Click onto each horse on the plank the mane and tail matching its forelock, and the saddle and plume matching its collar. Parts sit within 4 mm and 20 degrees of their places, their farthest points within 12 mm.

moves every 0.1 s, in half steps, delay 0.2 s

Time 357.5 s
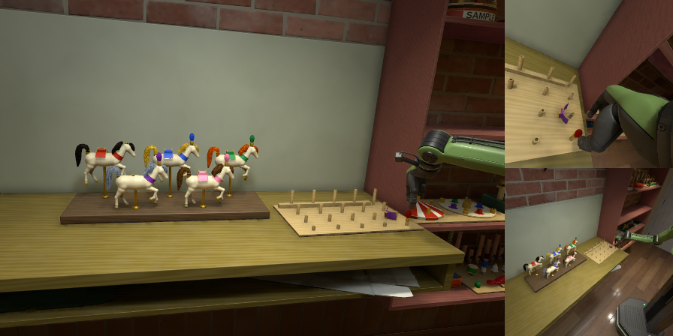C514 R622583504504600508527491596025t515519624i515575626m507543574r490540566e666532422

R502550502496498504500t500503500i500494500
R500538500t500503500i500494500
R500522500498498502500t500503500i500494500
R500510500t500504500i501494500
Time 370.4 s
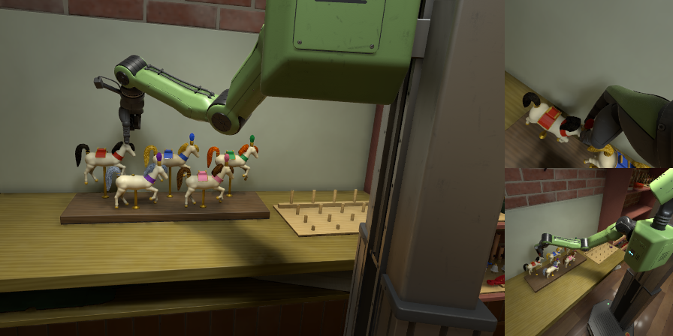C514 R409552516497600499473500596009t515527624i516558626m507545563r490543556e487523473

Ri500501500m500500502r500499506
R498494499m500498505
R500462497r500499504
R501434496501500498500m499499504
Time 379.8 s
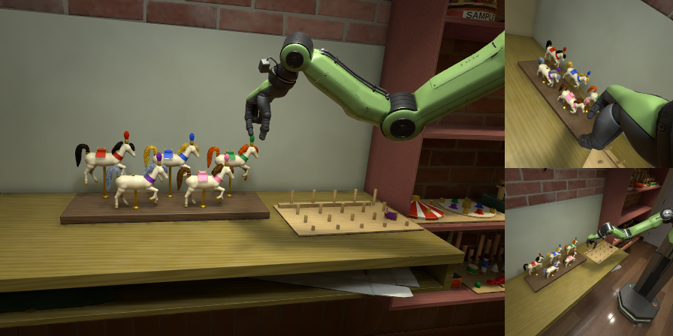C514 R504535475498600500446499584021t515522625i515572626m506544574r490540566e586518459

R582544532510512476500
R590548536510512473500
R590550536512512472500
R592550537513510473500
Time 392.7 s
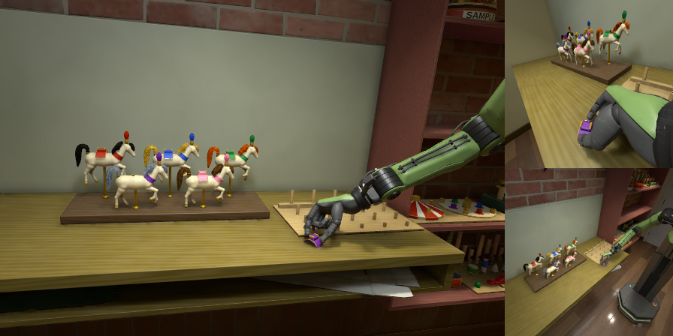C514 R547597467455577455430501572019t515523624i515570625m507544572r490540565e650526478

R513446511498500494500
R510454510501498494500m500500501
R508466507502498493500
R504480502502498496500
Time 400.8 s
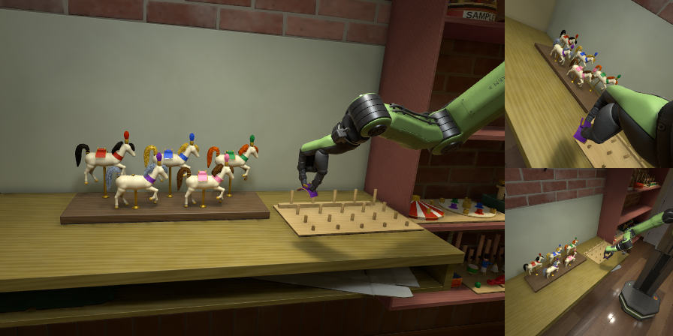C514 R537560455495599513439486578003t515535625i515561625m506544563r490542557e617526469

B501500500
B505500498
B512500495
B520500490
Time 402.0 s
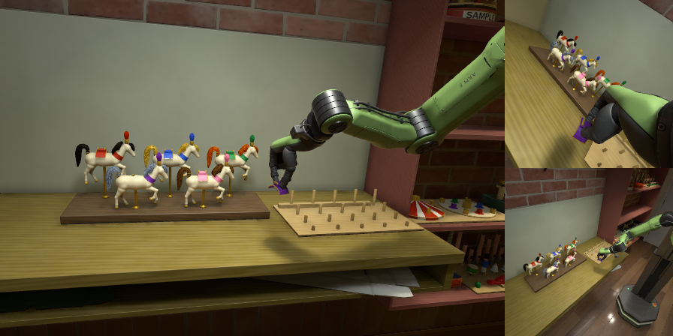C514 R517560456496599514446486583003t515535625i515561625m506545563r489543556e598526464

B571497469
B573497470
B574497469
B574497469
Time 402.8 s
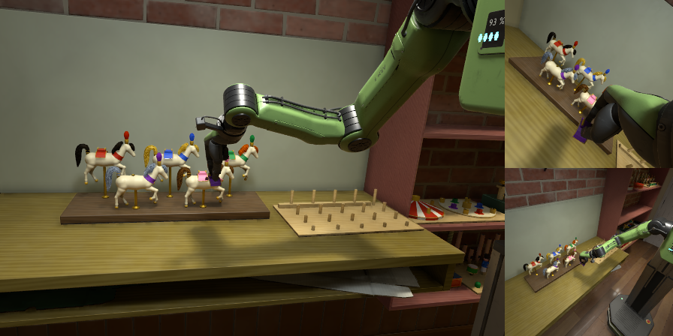C514 R477560466498599514462486592003t515535625i515561625m506545563r489543556e558526458

B560498476
B554498477
B548498481
B541499484
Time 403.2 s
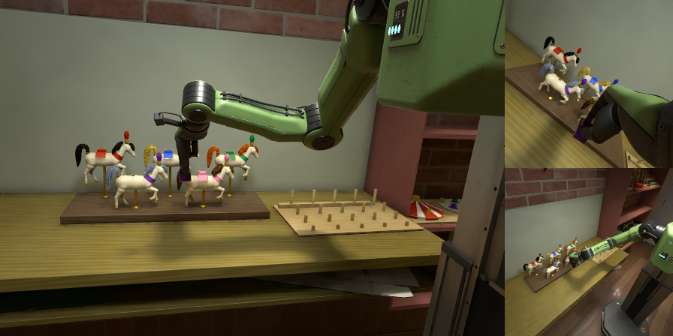C514 R460560471500599514469486594003t515535625i515561625m506545563r489543556e538526458

R501498499 B534499488
B527499490
B519499492
B510499496
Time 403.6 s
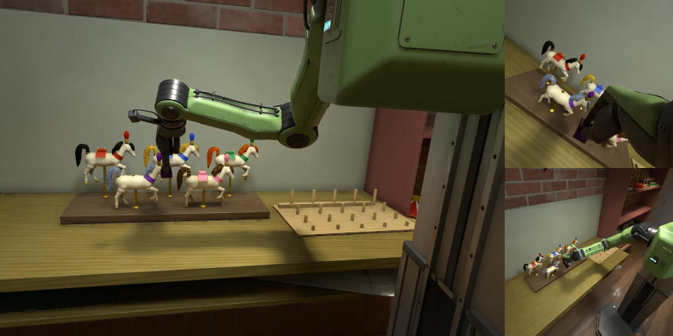C514 R446560477500599514474486596003t515535625i515561625m506545563r489543556e526526459

hold
Rt502513496
hold
hold
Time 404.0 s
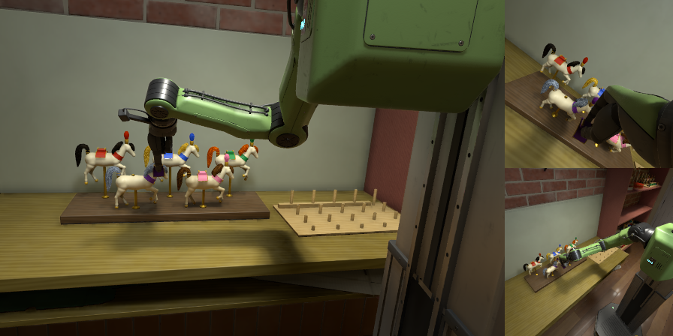C514 R442560478501599514476487596003t515535625i515561625m506545563r489543556e521526459

hold
hold
hold
hold
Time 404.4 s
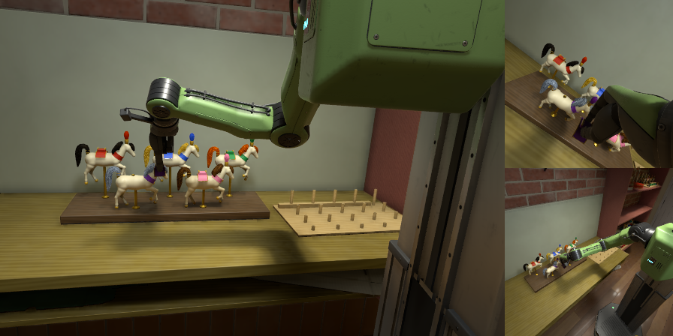C514 R443560478501599514476486596003t516535625i515561625m506545563r489543556e522526459

hold
hold
R487490507 B500500500
R472478518500502500500
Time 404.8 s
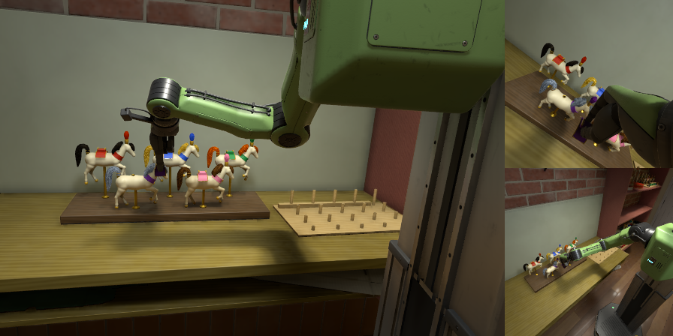C514 R443560478501599514476486596003t516535625i515561625m506545563r489543556e522526459

R453470530500504500500
R439470539497504500500
R429482546493504502500
R428498547492504503500
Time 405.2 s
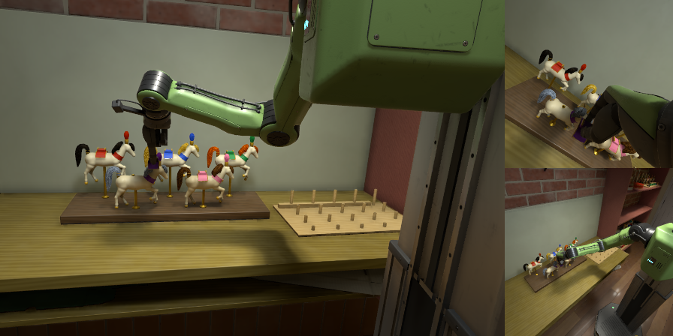C514 R438557482501599514477487596003t516535625i515561625m506545563r489543556e516526458

R443522540492502503500
R461540529493500504500
R481544515496498504500
R495536506497496503500
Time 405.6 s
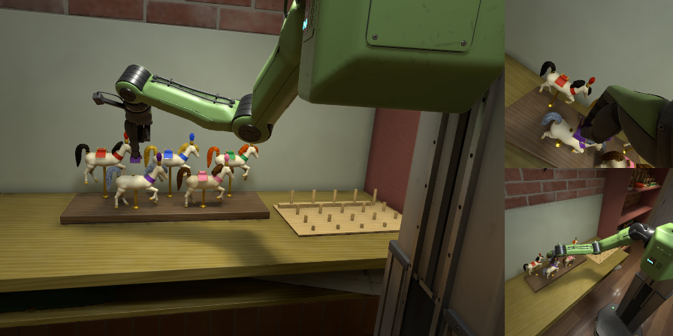C514 R422557491500600507480493598003t516535625i515561625m506545563r489543556e502524455

R500528500
R500522500
R500518500
R500516500500498500500
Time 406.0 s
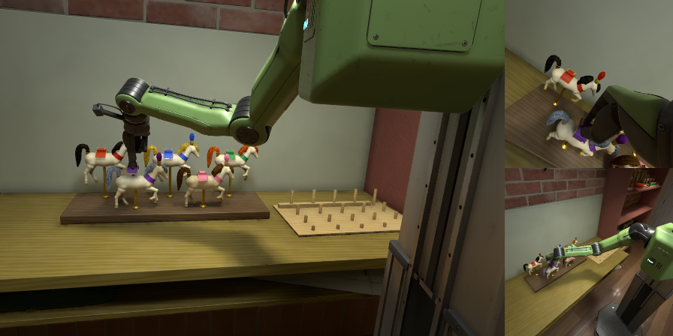C514 R421564493498600505478494597003t516535625i515561625m506545563r489543556e500525453

R503514500
R501512499
R500512500499500501500
R500512500
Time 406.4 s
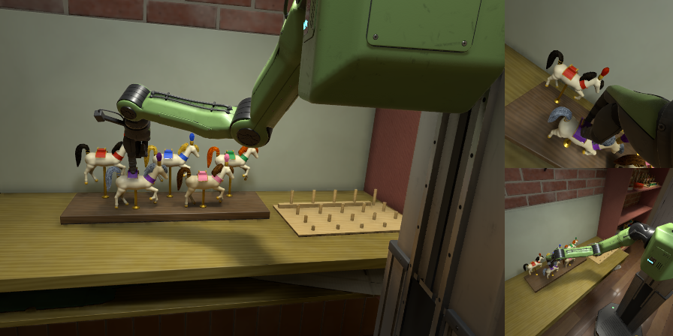C514 R421567493498600505477495597003t516535625i515561625m506545563r489543556e501526453

R500508500500498500500
hold
R500502500500500500500
hold
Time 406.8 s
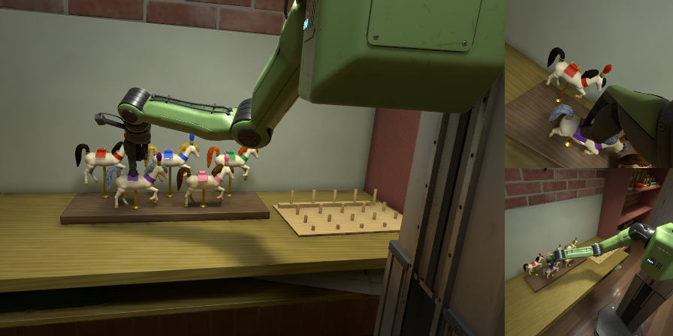C514 R421569493498600505477495597003t516535625i515561625m506545563r489543556e501526452

Rt501515495i502485495
R502512504t502517494i503483494
R502524507500498500500
R503532511t503518493
R503540514499498499500t501514495i502486495
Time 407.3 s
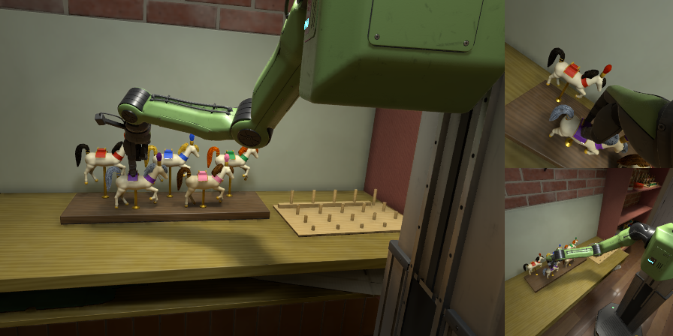C514 R421570493497600505477495597003t515535624i515561625m506545563r489543556e501526452

R505542515t501509498i501492498m500500502r501500501
R505542515t501508498i501493498m500499503r501499503
Rm500499504r500499504
Rm500499504r500499503
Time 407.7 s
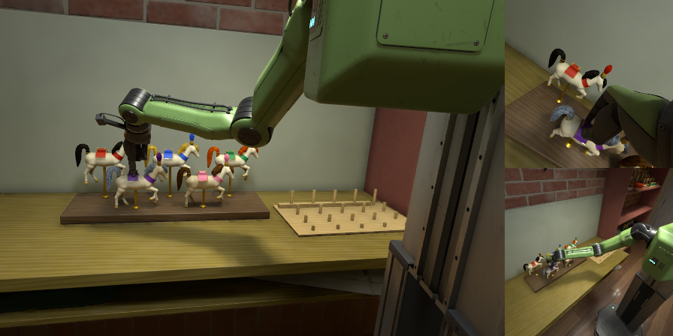C514 R420570493496600505476495597004t513534624i515561625m506545564r490543556e500526452

R510538512r500499502
R510520507500500497500
R507504501500502497500
R507500501
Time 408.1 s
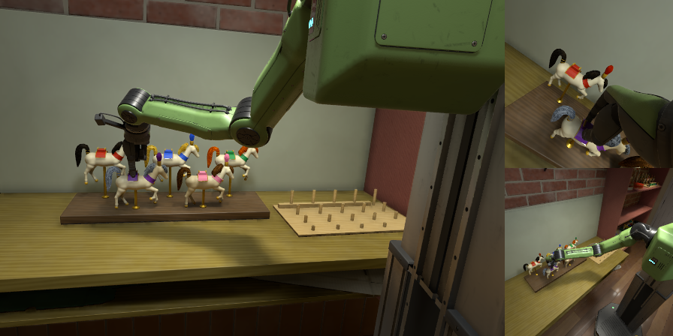C514 R420570493497600504476495597005t512533624i515561625m507544568r490541560e500526452

hold
R506500500m500500501r500500501
Rt501509498i501491498
Rt501507498i501493498m500501500r500501500
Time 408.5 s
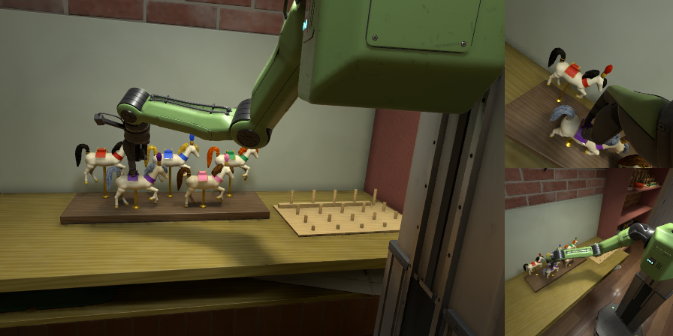C514 R420570493498600504477495597003t514534624i516561625m507544568r490541560e501527452

Rt500502499i500497499m500500499r500500499
Rt500499500i500501500
Rt500498500i500502500
Rt500496500i500504500
Rt500495500i500505500
Rt500485500i500512500m500500502r500499503
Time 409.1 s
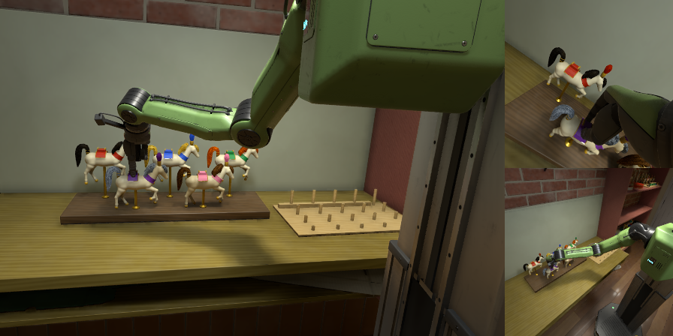C514 R421570493498600505477495597005t514533624i516563626m507544568r490541560e501526452

Rt500476500i499518500m500501503r500499504
Rt500481500i499516500m500501504r500499505
Rm500500505r500500503
Rt500498500r500500502
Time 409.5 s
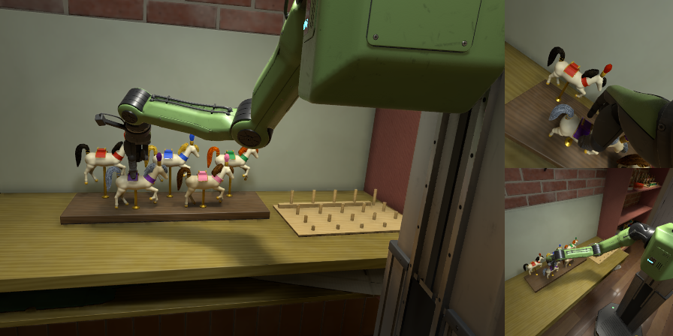C514 R421570493498600505477495597032t514515625i515578626m507544570r490540563e501526452

Rt501500500
R500496500
R500480500503500500500
R503462497
R512450487504502498500
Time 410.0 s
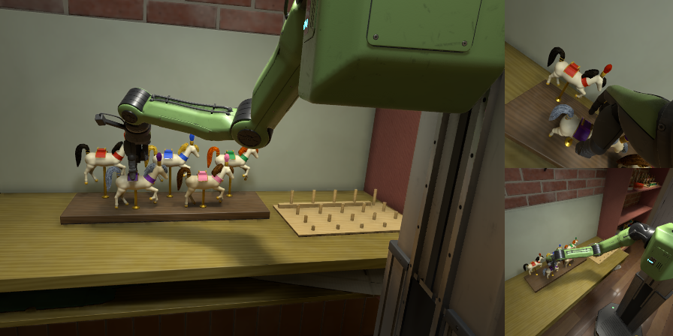C514 R421570493498600505477495597040t515509624i515584626m507544574r490540566e501526452

R525448471504502496500
R541460454504502496500
R553476440503502497500
R560486433
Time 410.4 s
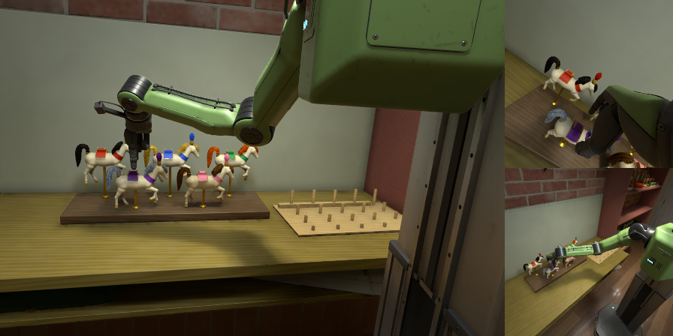C514 R423560490499600508477492597040t515509624i515584626m507544574r490540566e503525455

R562486432501500499500
R562486432500500500500
R558488436499500501500
R544492451
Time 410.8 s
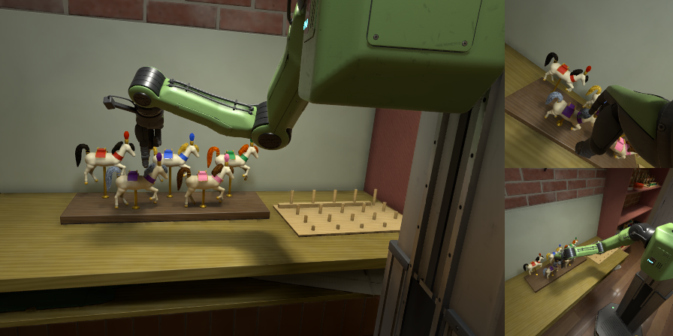C514 R435556477500600510478490597040t515509624i515584626m507544574r490540566e513527456

R529494467
R515498481
R505500491500500500500
R501502496
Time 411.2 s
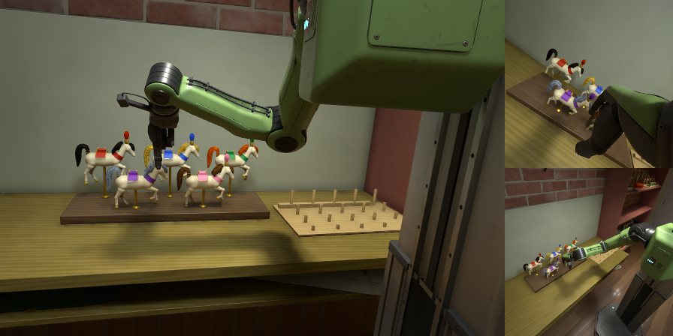C514 R445553467499600510478490597040t515509624i515584626m507544574r490540566e520529456

R500500497
R500500497500500500500
hold
hold
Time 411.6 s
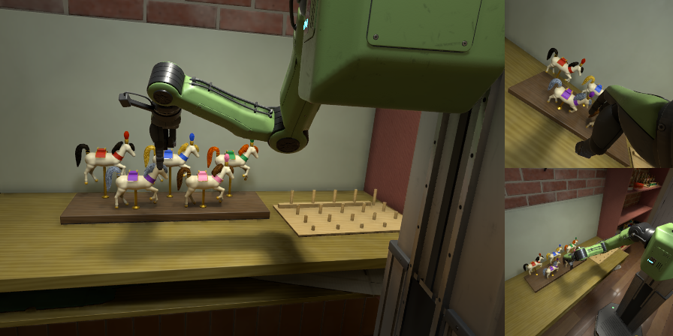C514 R446553466499600509478491597040t515509624i515584626m507544574r490540566e521529456

hold
hold
hold
hold
R500500497500500500500
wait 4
